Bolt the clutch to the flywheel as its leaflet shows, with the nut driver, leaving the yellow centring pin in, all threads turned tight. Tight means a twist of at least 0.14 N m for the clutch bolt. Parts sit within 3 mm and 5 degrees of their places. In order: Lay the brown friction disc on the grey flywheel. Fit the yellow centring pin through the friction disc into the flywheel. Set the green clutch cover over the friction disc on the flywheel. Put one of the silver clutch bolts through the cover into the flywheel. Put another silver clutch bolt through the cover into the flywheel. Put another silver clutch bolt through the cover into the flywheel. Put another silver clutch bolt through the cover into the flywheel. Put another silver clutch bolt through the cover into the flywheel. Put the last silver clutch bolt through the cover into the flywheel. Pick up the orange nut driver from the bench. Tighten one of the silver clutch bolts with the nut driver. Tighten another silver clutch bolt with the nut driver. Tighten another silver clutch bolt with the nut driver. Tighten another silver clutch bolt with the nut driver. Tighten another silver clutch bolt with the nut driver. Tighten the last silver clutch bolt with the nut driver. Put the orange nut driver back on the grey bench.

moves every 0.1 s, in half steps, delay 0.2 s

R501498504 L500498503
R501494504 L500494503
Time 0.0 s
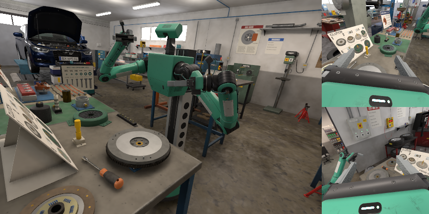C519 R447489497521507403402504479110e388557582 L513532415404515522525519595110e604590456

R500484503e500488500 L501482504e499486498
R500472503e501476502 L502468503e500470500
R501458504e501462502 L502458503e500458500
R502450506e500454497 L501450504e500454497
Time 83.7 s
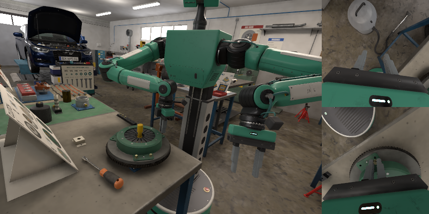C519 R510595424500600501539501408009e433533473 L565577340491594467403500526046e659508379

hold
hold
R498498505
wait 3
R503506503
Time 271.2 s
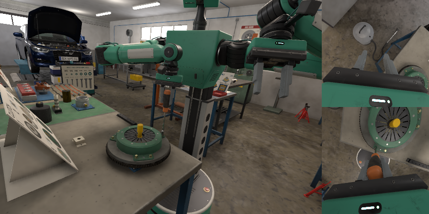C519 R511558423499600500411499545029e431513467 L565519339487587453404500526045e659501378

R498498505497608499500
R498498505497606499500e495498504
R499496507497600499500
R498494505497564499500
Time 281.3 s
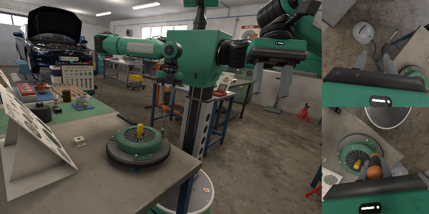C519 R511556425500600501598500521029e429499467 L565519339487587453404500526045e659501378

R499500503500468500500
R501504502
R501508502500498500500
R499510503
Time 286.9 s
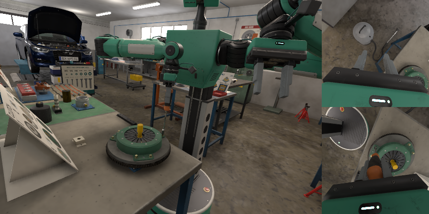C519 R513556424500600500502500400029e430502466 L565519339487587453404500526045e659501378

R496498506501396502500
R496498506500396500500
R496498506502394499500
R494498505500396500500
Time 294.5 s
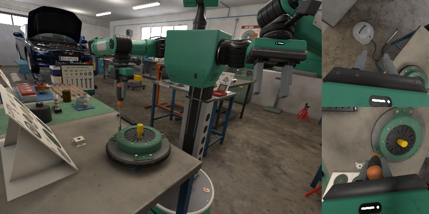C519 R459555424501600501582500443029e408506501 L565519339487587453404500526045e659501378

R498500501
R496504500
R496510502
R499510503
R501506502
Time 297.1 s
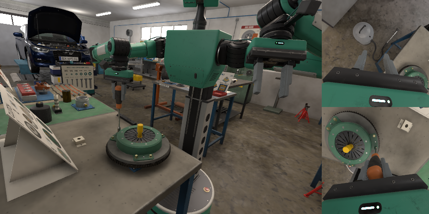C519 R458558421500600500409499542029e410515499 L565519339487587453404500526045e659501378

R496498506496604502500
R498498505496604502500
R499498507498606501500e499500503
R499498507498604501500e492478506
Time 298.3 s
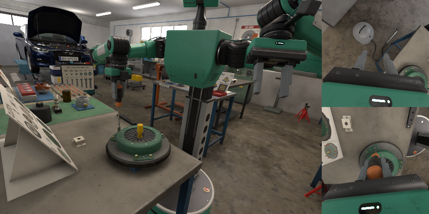C519 R456556423499600500555500583029e410516501 L565519339487587453404500526045e659501378

R499498498500400500500
R499498498500398500500
R502498499500398500500e498482496
R502498499500396500500
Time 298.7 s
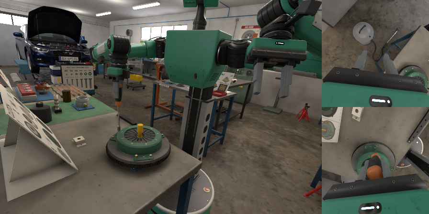C519 R456555422499600500490500599029e409514500 L565519339487587453404500526045e659501378

R502496499500396500500
R504496498500396500500
R504498500500396500500
R505498502500396500500
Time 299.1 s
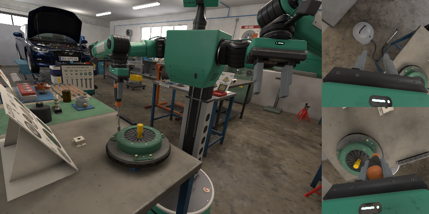C519 R457555421500600500430500571029e409510499 L565519339487587453404500526045e659501378

R505498502500394500500
R506498504500394500500
R504498505500396500500
R504498505502398499500
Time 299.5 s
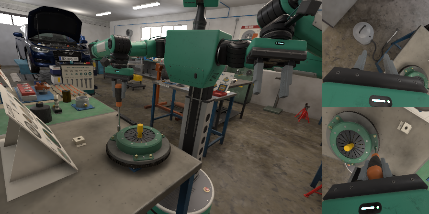C519 R458555421500600499400500499029e409509499 L565519339487587453404500526045e659501378

R503498507502396499500
R503498507500396500500
R502496508500398500500
R502496508500398500500
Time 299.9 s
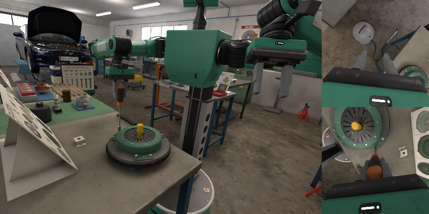C519 R459555422500600500430500429029e409508499 L565520339487587453404500526045e659501378

R502498508500396500500
R500498509502396499500
R499498507502396499500
R497498508500396500500
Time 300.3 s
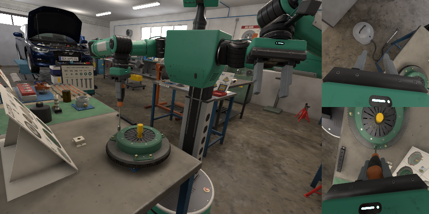C519 R459555423501600500509500400029e408506500 L565519339487587453404500526045e659501378

R497498508500396500500
R496498506500396500500e498486501
R495498504500396500500
R494496505501400502500
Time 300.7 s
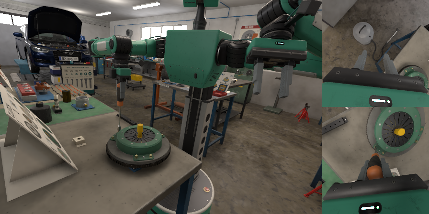C519 R459555424501600501570500429029e408504500 L565519339487587453404500526045e659501378

R495498504501416502500
R497498503500440500500
R497500503500468500500
R499504503
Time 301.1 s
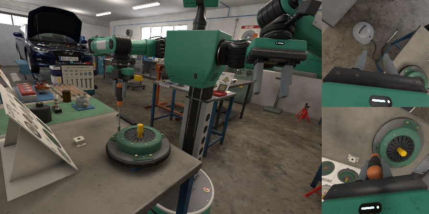C519 R458555424500600501599500489029e408503501 L565519339487587453404500526045e659501378

R500508504
R500510504
R500510504
hold
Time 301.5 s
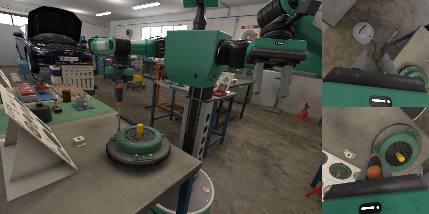C519 R458556424500600500600500497029e408504501 L565519339487587453404500527045e659501378

R499510503
hold
R499508503
R500502504
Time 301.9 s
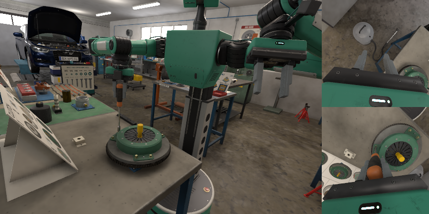C519 R458556424499600501600501497029e408504501 L565519339487587453404500526045e659501378

R500494504
hold
R502498504
R504506505
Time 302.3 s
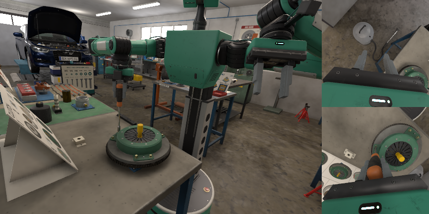C519 R458556424500600501600500497029e408503501 L565520338487587453404500526045e659501378

R502510504
hold
R499502503
hold
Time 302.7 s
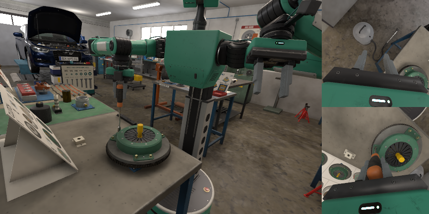C519 R458558424499600501600501497029e408504501 L565519339487587453404500526045e659501378

hold
R502496504500544500500
R503498503499590498500
R505498502497606499500
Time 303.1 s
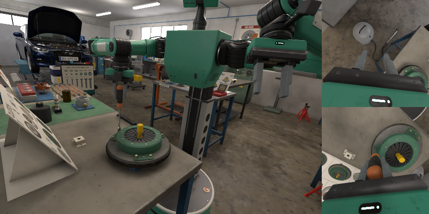C519 R458558424500600501600501493029e408505501 L565519339487587453404500526045e659501378

R506498499498608501500
R505498497500608500500
R504498498497608499500
R504498498497608499500
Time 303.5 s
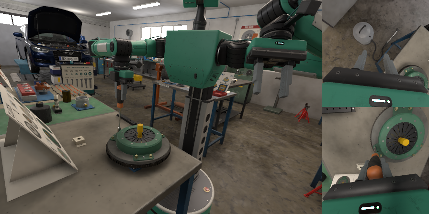C519 R459558423500600501557501418029e408507500 L565519339487587453404500526045e659501378

R504498498497608499500
R501498497497606499500e504504494
R501498497497608499500
R498498496497608499500
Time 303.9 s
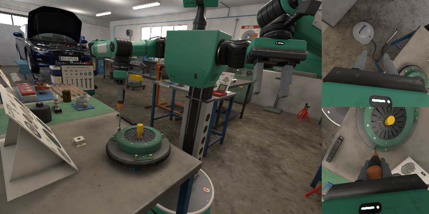C519 R460558423500600501489501401029e409508499 L565519339487587453404500526045e659501378

R498498496497608499500
R497498497497608499500
R496498500497608499500
R496498500496608500500
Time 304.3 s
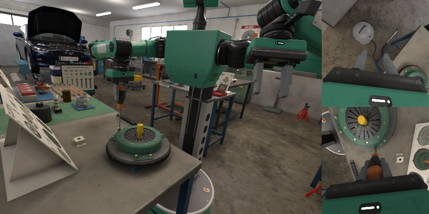C519 R459558422500600501420500440029e409510498 L565519339487587453404500526045e659501378

R496498500496608500500
R495498503497608499500
R495498503497608499500
R495498504496606500500
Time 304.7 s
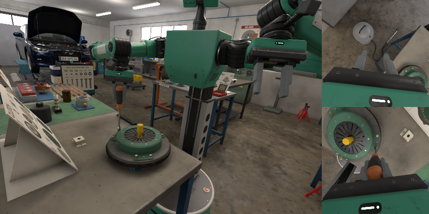C519 R458558421500600501401500517029e410513499 L565519339487587453404500526045e659501378

R495498504496608500500
R496498506496608500500e499508507
R496498506497608499500
R496498506498608501500
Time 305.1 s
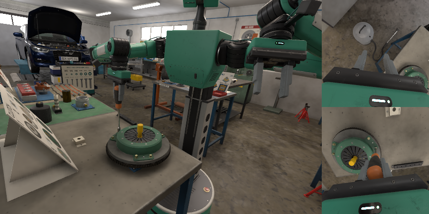C519 R457558422500600500444499583029e410515500 L565519339487587453404500526045e659501378

R499498507498610501500
R502498508498608501500
R502498508496600502500
R501494506498564501500
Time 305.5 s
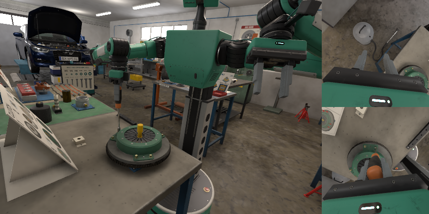C519 R456558423499600501522499598029e410518501 L565520339487587453404500526045e659501378

R499490503
R499486503
R499486503498494501500
R499492503498456501500
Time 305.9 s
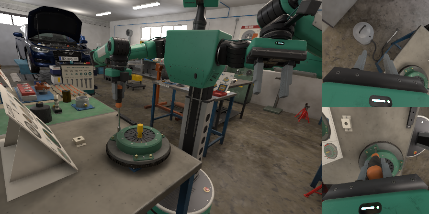C519 R457557423500600501557499582029e410518500 L565519339487587453404500526045e659501378

R500496500500416500500
R499498498502400499500
R500498496500396500500
R501498497500396500500
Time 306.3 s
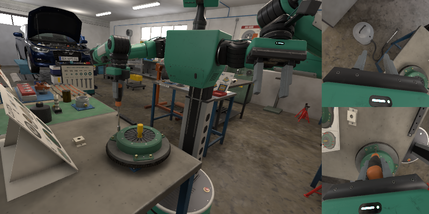C519 R456555423499600500519500598029e410516500 L565519339487587453404500526045e659501378

R502496499500398500500
R504496498500398500500
R504498498500396500500
R504498500500396500500
